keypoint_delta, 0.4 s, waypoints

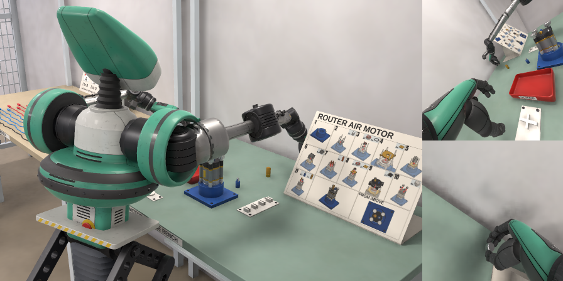R 372 689 1622, 10 98 -18, 85 0 52, 14, tips 15 33 123, 24 61 126, 6 61 125, -9 40 62, -21 40 56. L -131 601 1735, 34 94 -3, -93 34 12, 68, tips 15 -5 125, 24 -88 125, 6 -88 125, -10 -40 66, -22 -39 60. Base. Camera 722, 0 34 94, 100 -1 0

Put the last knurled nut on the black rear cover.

R500482500510500506488500492t501514496i498492497m500493497r499500496l500500497 L500500500496501500504498499t500501500i500500500m500500500r500500500l500500500 B500500500
